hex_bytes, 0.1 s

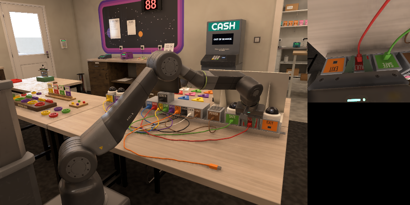R 439 395 905, 27 86 42, -84 0 55, 23. Base. Camera 453, -1 29 96, 100 3 0

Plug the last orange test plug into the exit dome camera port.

800800800800800800BD1800800800
